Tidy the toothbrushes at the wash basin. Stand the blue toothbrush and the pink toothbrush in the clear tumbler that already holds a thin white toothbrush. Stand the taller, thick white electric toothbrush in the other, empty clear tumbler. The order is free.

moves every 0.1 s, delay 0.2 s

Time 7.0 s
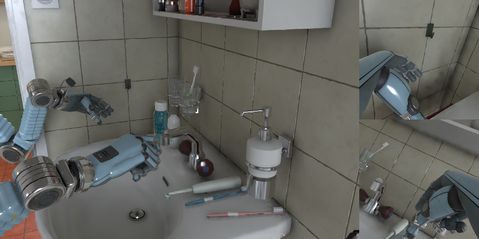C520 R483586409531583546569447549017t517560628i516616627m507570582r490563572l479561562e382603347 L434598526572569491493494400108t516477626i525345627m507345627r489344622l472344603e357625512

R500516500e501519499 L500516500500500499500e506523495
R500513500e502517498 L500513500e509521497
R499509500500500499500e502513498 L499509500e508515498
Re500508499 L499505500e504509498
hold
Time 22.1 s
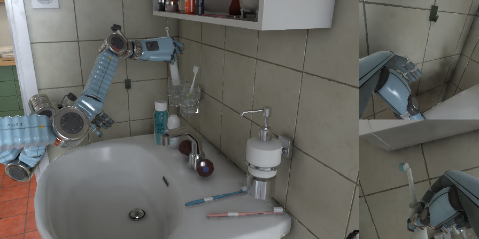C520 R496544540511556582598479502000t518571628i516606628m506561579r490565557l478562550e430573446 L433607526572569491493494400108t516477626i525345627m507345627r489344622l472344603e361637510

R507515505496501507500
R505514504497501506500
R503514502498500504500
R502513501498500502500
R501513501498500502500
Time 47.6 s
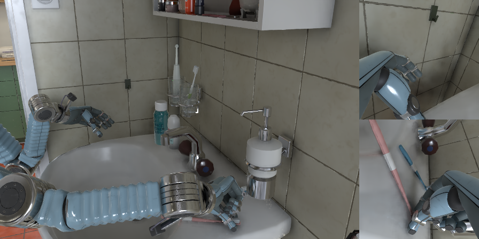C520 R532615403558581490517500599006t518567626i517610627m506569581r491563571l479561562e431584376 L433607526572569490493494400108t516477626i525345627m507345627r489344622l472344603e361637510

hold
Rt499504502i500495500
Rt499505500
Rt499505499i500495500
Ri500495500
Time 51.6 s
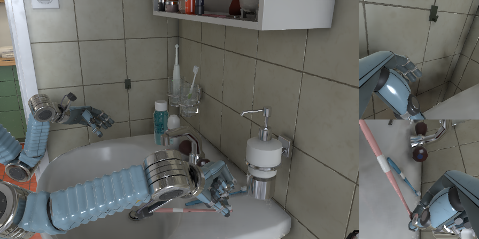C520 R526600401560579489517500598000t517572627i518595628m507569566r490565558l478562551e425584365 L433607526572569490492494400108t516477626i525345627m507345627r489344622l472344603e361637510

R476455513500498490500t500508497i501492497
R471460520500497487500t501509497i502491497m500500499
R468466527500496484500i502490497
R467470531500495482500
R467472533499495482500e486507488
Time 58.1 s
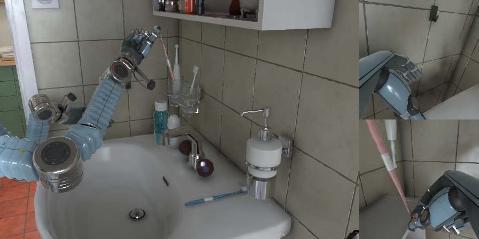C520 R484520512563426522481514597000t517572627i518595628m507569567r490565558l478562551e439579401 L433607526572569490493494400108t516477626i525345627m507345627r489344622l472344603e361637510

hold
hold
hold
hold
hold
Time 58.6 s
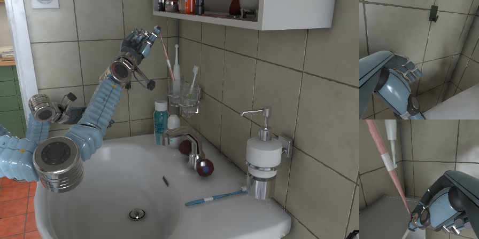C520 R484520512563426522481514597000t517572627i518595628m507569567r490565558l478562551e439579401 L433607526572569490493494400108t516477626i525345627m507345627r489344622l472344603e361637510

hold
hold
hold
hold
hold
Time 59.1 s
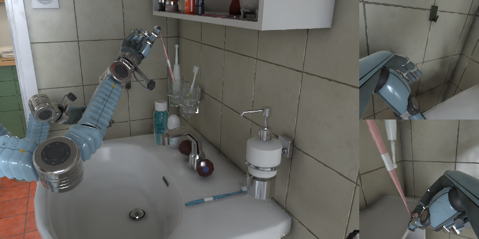C520 R484520512563426522481514597000t517572627i518595628m507569567r490565558l478562551e439579401 L433607526572569490493494400108t516477626i525345627m507345627r489344622l472344603e361637510

hold
hold
hold
hold
hold
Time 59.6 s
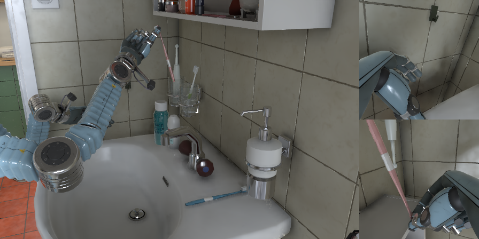C520 R484520512563426522481514597000t517572627i518595628m507569567r490565558l478562551e439579401 L433607526572569490493494400108t516477626i525345627m507345627r489344622l472344603e361637510

R508501504
R516501509502500500500
R522502512503500500500
R525504514503500500500t500506498i501494498
R525505513502500502500i501493498m500499499
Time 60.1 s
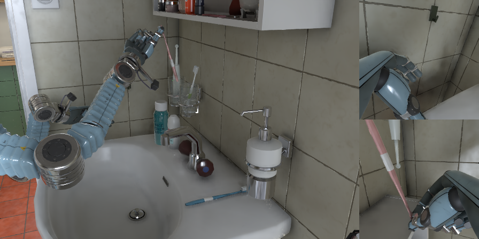C520 R489521514563426521481512598000t517572627i518595628m507569567r490565558l478562551e439577405 L433607526572569490493494400108t516477626i525345627m507345627r489344622l472344603e361637510

R525507511501501504500t500507498i501492497
R521511507500501506500t500508498i501491497r500500499
R518515504499501509500t501509497i502490496
R516518503498501510500
R515518503497502510500
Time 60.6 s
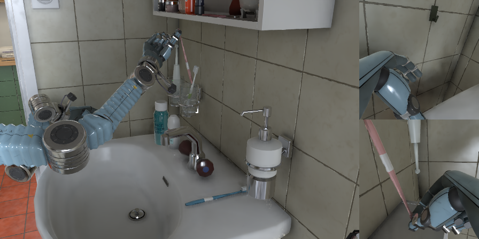C520 R502525520568429519481508598000t517572627i518595627m507569567r490564558l478562551e439573413 L433607526572569491493494400108t516477626i525345627m507345627r489344622l472344603e361637510

R513520502497502509500i501490497m500500499
R511520502498501509500
R509519501499501507500t501506498i501493498
R506515501499501505500i501494498
R503514499t500505498i500495498
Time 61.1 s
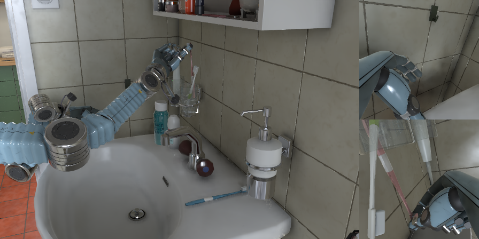C520 R510537521580443520482509598000t517573627i518594627m507569566r490564557l478562551e439574414 L433607526572569490493494400108t516477626i525345627m507345627r489344622l472344603e361637510

R501513499500500502500i500496499
R501512499500500502500m500499501r500500501
R501510499t500503499i500496499m500500501
R500506499t500501500i500498500m500501500r499500500
Rt500499500i500501500m500500499r500500499
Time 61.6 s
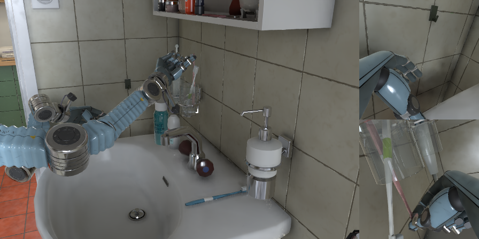C520 R512544521583448519483509598000t517572626i518595627m507569567r491564558l478562551e439577414 L433607526572569490493494400108t516477626i525345627m507345627r489344622l472344603e361637510

Rt500497500i499503500
Rt500496502i499505500
Rt500491499i499514499m500498505r500501504l501498504
R499500500t500498500i499512500m500500508r500499505l501497505
Rt500501499m500502509r500499509l500500505
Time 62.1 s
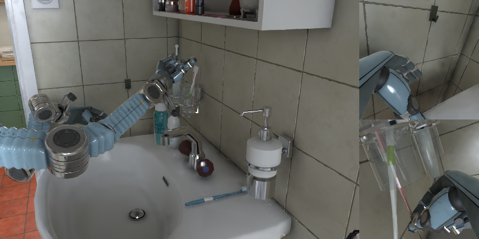C520 R512545521583447519483509598000t517568628i517600627m507569566r491564558l478562551e439577414 L433607526572569490493494400108t516477626i525345627m507345627r489344622l472344603e361637510

Rm500501508r499500505l501500504
Rt500502499m500500507r499501505l501500502
Rt499499499m500501503r500500503l501500502
Rt499504498r500500503l501500502
Rm500499501r500500503l501500502
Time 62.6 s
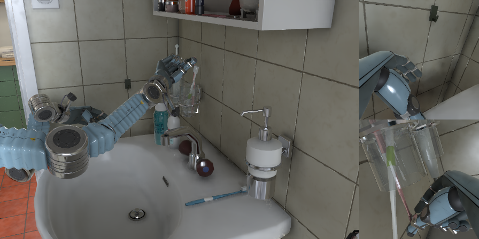C520 R512545521583447519483509598010t518564628i516610627m507571578r490564567l479560558e439578414 L433607526572569490493494400108t516477626i525345627m507345627r489344622l472344603e361637510

Rm500498503l501500502
Rm500499501r500500502l501500502
Rm500499501
hold
hold
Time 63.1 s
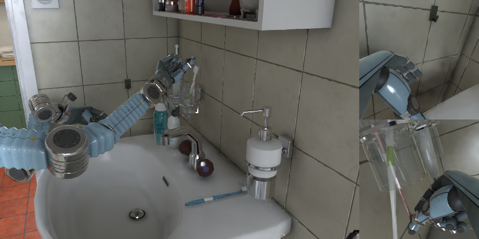C520 R512546521583447519483509598007t517567627i516611627m507570580r491564571l480560562e439578414 L433607526572569490493494400108t516477626i525345627m507345627r489344622l472344603e361637510

hold
hold
hold
hold
hold
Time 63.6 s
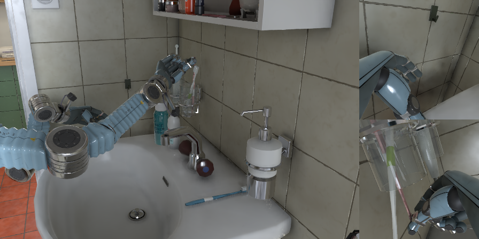C520 R512546521583447519483509598007t517567627i516611627m506570580r491564572l480560562e439578414 L433607526572569490493494400108t516477626i525345627m507345627r489344622l472344603e361637510

hold
hold
hold
hold
hold
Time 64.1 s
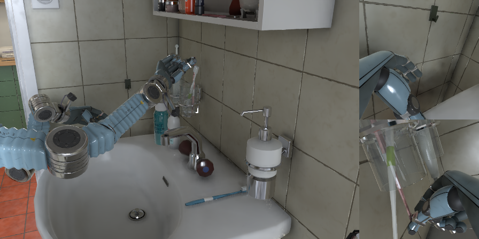C520 R512546521583447519483509598007t517567627i516611627m506570580r491564572l480560562e439578414 L433607526572569490493494400108t516477626i525345627m507345627r489344622l472344603e361637510

hold
hold
hold
hold
hold
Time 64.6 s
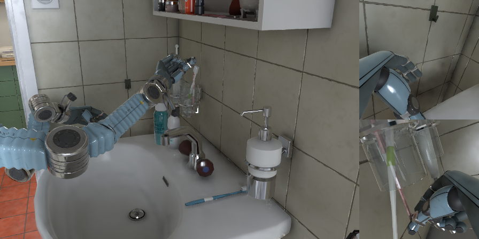C520 R512546521583447519483509598007t517567627i516611627m506570580r491564572l480560562e439578414 L433607526572569490493494400108t516477626i525345627m507345627r489344622l472344603e361637510

hold
hold
hold
hold
hold
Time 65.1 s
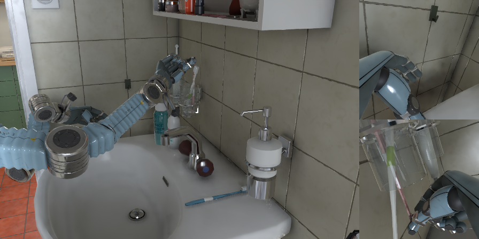C520 R512546521583447519483509598007t517567627i516611627m506570580r491564572l480560562e439578414 L433607526572569490493494400108t516477626i525345627m507345627r489344622l472344603e361637510

hold
hold
hold
hold
hold
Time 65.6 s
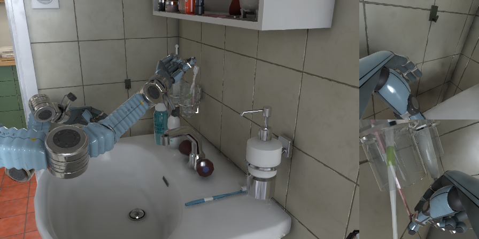C520 R512546521583447519483509598007t517567627i516611627m506570580r491564572l480560562e439578414 L433607526572569490493494400108t516477626i525345627m507345627r489344622l472344603e361637510

hold
hold
hold
hold
hold
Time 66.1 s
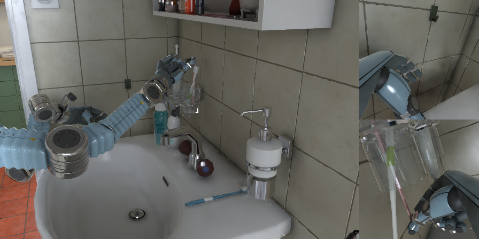C520 R512546521583447519483509598007t517567627i516611627m506570580r491564572l480560562e439578414 L433607526572569490493494400108t516477626i525345627m507345627r489344622l472344603e361637510

hold
hold
hold
hold
hold
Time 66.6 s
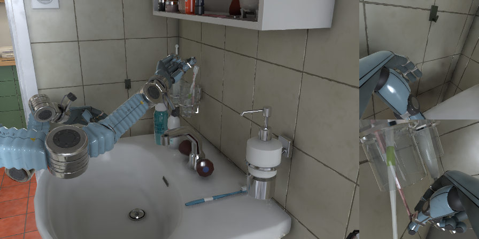C520 R512546521583447519483509598007t517567627i516611627m506570580r491564572l480560562e439578414 L433607526572569490493494400108t516477626i525345627m507345627r489344622l472344603e361637510

hold
hold
hold
hold
hold
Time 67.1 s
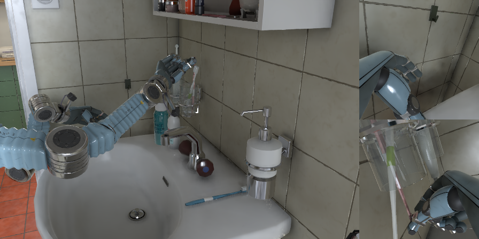C520 R512546521583447519483509598007t517567627i516611627m506570580r491564572l480560562e439578414 L433607526572569490493494400108t516477626i525345627m507345627r489344622l472344603e361637510

hold
hold
hold
R491497499
R481493497t499502502i500498500
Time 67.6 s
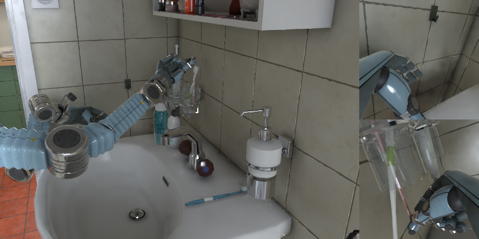C520 R512546521583447519483509598007t517567627i516611627m506570580r491564572l480560562e439578414 L433607526572569490493494400108t516477626i525345627m507345627r489344622l472344603e361637510

R475490492500500501500t499504500r500500499
R475488486499500503500i500497500m501499497r500499497l500501497
R480486474499499506500t498499501i500499500m501500501r500499500l500501501e499505474
R485483461499499509500t499500501r500500501
R489483453498499511500t498498501l501500502
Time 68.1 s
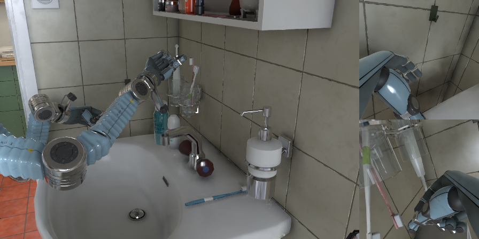C520 R501541516585451520482509598002t518570627i516609628m507569580r491563570l479561561e438584406 L433607526572569490492494400108t516477626i525345627m507345627r489344622l472344603e361637510

R492485449497499513500t498498500
R496492448497499514500m500502500
R501502448497499516500
R506513450496499517500t498499500
R509520453497499516500e481477460
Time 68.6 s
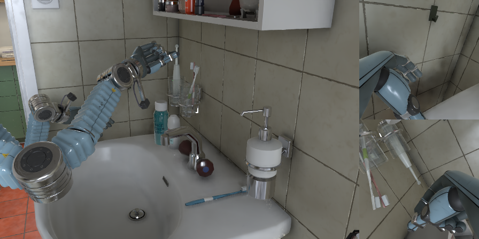C520 R497536490593472523479509597001t518571628i516609628m507568582r491563572l480561563e434570378 L433607526572569490492494400108t516477626i525345627m507345627r489344622l472344603e361637510

R512525455497499516500e483493470
R514528456497499517500
R513527457497499517500
R513527457497499516500
R514527457497499516500
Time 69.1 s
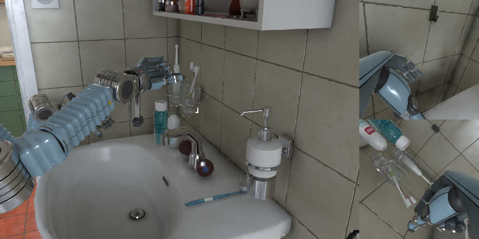C520 R502551466596503526473508596001t518571628i516609628m506568582r491563572l480561563e425567362 L433607526572569490492494400108t516477626i525345627m507345627r489344622l472344603e361637510

R514527456497500516500e493504491
R514528457496500517500e494500493
R514528457496500517500e497501497
R515528457497500517500e501501501
R515529457497499516500e505500506
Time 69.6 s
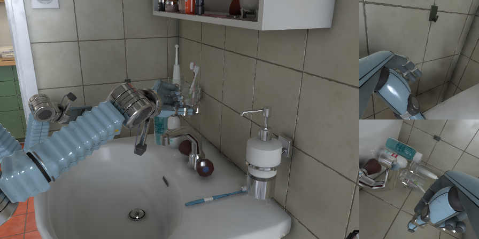C520 R508567443590533528469506595001t518571628i516609628m506568582r491563572l480561563e422570358 L433607526572569490492494400108t516477626i525345627m507345627r489344622l472344603e361637510

R515531460496499516500
R515534465496500515500
R515541480497501513500
R514547494498501510500
R513547505498501507500
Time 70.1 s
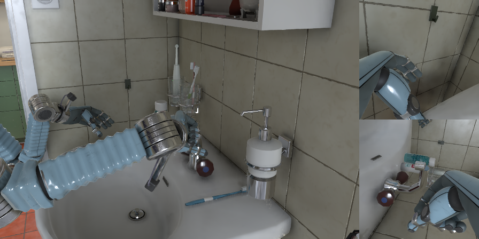C520 R515585423576558528465501594001t518571628i516609628m506568582r491563572l480561563e427572365 L433607526572569490492494400108t516477626i525345627m507345627r489344622l472344603e361637510

R510542510498501504500
R507531509498501503500
R505521506
R503510503
R501503501500500500500
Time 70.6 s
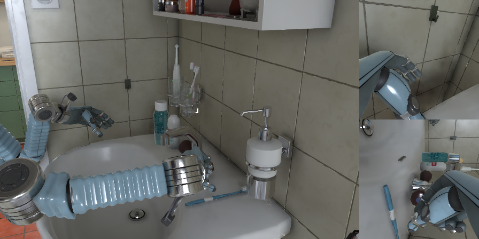C520 R520607426570567526465500594001t518571628i516609628m506568582r491563572l480561563e432578376 L433607526572569491493494400108t516477626i525345627m507345627r489344622l472344603e361637510

hold
hold
hold
hold
R499499500
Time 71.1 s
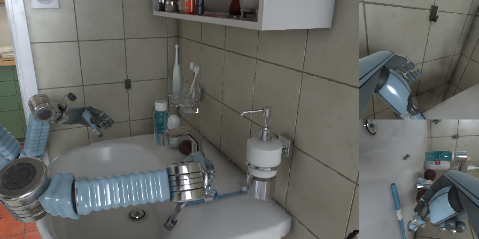C520 R520609426570567526465500594001t518571628i516609628m506568582r491563572l480561563e432579376 L433607526572569490492494400108t516477626i525345627m507345627r489344622l472344603e361637509

hold
hold
hold
hold
hold
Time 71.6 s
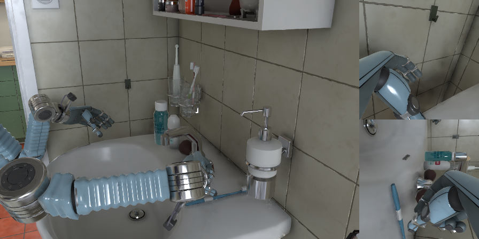C520 R520609426570567526465500594001t518571628i516609628m506568582r491563572l480561563e432579376 L433607526572569490493494400108t516477626i525345627m507345627r489344622l472344603e361637509

R500499500
hold
hold
hold
hold
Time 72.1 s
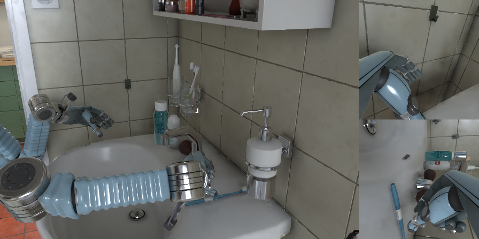C520 R520609426570567526465500594001t518571628i516609628m506568582r491563572l480561563e432578376 L433607526572569490493494400108t516477626i525345627m507345627r489344622l472344603e361637510

hold
hold
hold
hold
hold
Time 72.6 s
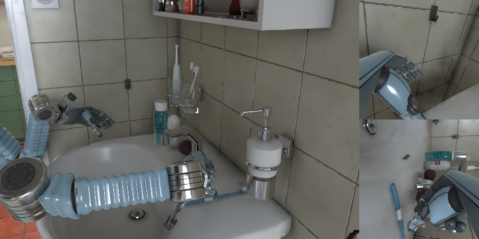C520 R520609426570567526465500594001t518571628i516609628m506568582r491563572l480561563e432579376 L433607526572569490493494400108t516477626i525345627m507345627r489344622l472344603e361637510

hold
hold
hold
hold
hold
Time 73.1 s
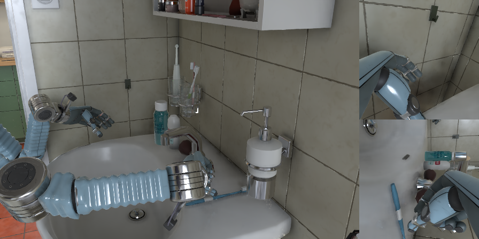C520 R520609426570567526465500594001t518571628i516609628m506568582r491563572l480561563e432579376 L433607526572569490493494400108t516477626i525345627m507345627r489344622l472344603e361637510

hold
hold
hold
hold
hold
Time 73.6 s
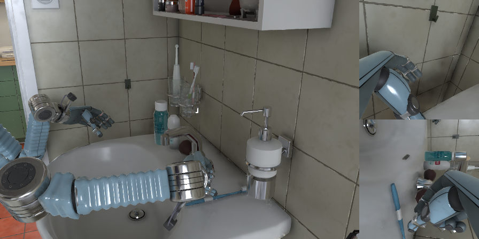C520 R520609426570567526465500594001t518571628i516609628m506568582r491563572l480561563e432579376 L433607526572569490493494400108t516477626i525345627m507345627r489344622l472344603e361637510

hold
hold
hold
hold
hold
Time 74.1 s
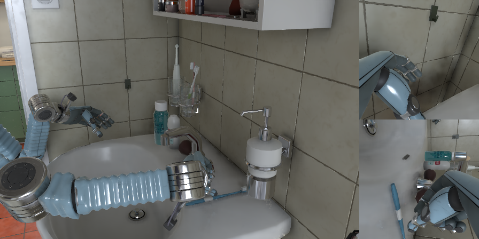C520 R520609426570567526465500594001t518571628i516609628m506568582r491563572l480561563e432579376 L433607526572569490493494400108t516477626i525345627m507345627r489344622l472344603e361637510

hold
hold
hold
hold
hold
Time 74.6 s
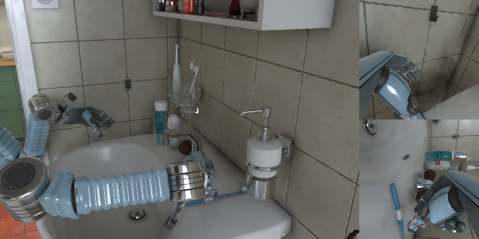C520 R520609426570567526465500594001t518571628i516609628m506568582r491563572l480561563e432579376 L433607526572569490493494400108t516477626i525345627m507345627r489344622l472344603e361637510

hold
hold
hold
hold
hold
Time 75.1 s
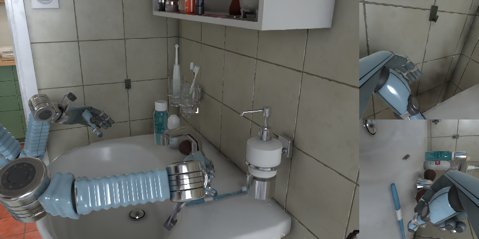C520 R520609426570567526465500594001t518571628i516609628m506568582r491563572l480561563e432579376 L433607526572569490493494400108t516477626i525345627m507345627r489344622l472344603e361637510

hold
hold
hold
hold
hold
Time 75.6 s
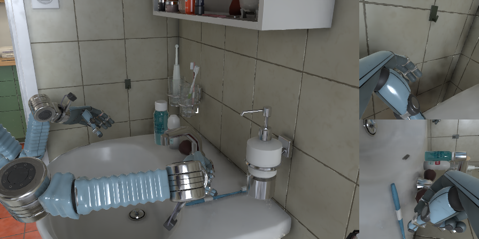C520 R520609426570567526465500594001t518571628i516609628m506568582r491563572l480561563e432579376 L433607526572569490493494400108t516477626i525345627m507345627r489344622l472344603e361637510

hold
hold
hold
hold
hold
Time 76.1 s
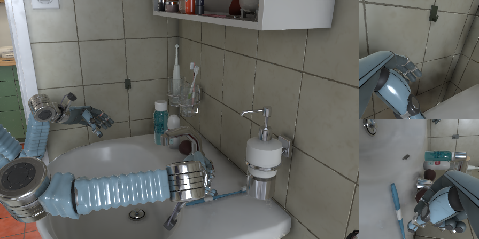C520 R520609426570567526465500594001t518571628i516609628m506568582r491563572l480561563e432579376 L433607526572569490493494400108t516477626i525345627m507345627r489344622l472344603e361637510

hold
hold
hold
R501501501
R502503501
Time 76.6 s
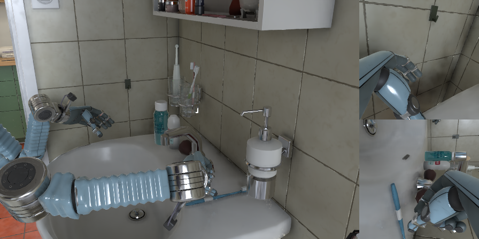C520 R520609426570567526465500594001t518571628i516609628m506568582r491563572l480561563e432579376 L433607526572569490493494400108t516477626i525345627m507345627r489344622l472344603e361637510

R503504502
R503504502
R502504501
R501505500
R501505500
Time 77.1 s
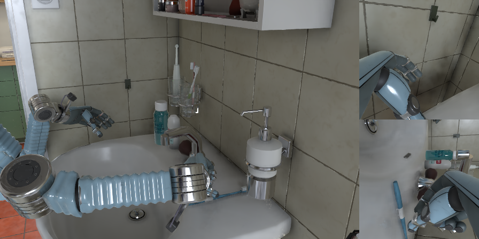C520 R522611427570567526465500594001t518571628i516609628m506568582r491563572l480561563e434578380 L433607526572569490493494400108t516477626i525345627m507345627r489344622l472344603e361637510

R501505501
R500505500
R499505500
R499505500
R500505500
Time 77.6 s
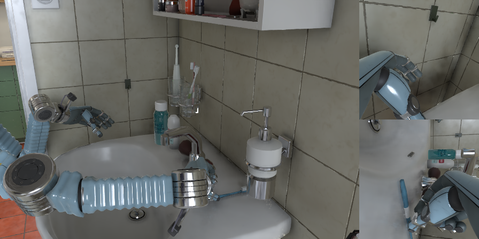C520 R522614427570567526465500594001t518571628i516609628m506568582r491563572l480561563e434580381 L433607526572569490493494400108t516477626i525345627m507345627r489344622l472344603e361637510

R500505500
R500505500
R499504500
R500500500t499499500
hold
